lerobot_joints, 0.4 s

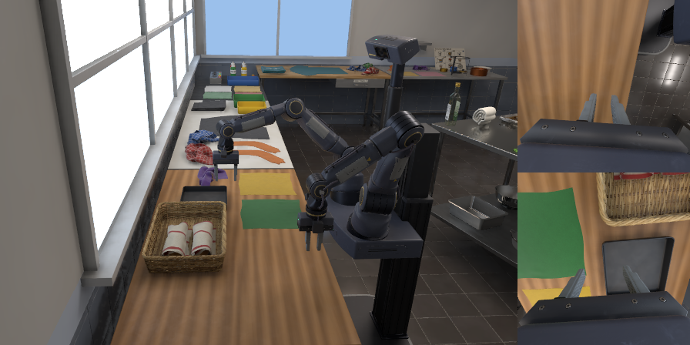R joints -7 50 6 56 -25 79 -72, 612 -155 152, 0 -1 -100, 100 0 0, 70. L joints 78 6 60 119 -29 55 -93, 324 359 123, 0 0 -100, -100 0 0, 26. Torso joints 490. Base. Camera 616 1562 905, -8 -92 -39, -100 8 2
{"right_j1.pos": -7.1, "right_j2.pos": 50.1, "right_j3.pos": 6.5, "right_j4.pos": 56.3, "right_j5.pos": -25.5, "right_j6.pos": 79.1, "right_j7.pos": -72.4, "right_grip.pos": 63, "left_j1.pos": 78.3, "left_j2.pos": 5.7, "left_j3.pos": 59.6, "left_j4.pos": 119.1, "left_j5.pos": -29.4, "left_j6.pos": 55.0, "left_j7.pos": -92.6, "left_grip.pos": 24, "t1.pos": 490.1, "forward.pos": 0.0, "left.pos": 0.0, "turn_left.pos": 0.0}

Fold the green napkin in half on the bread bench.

{"right_j1.pos": -7.1, "right_j2.pos": 50.2, "right_j3.pos": 6.5, "right_j4.pos": 56.3, "right_j5.pos": -25.5, "right_j6.pos": 79.1, "right_j7.pos": -72.4, "right_grip.pos": 63, "left_j1.pos": 78.4, "left_j2.pos": 5.7, "left_j3.pos": 59.6, "left_j4.pos": 119.0, "left_j5.pos": -29.4, "left_j6.pos": 55.0, "left_j7.pos": -92.6, "left_grip.pos": 24, "t1.pos": 490.1, "forward.pos": 0.0, "left.pos": -119.9, "turn_left.pos": 0.0}
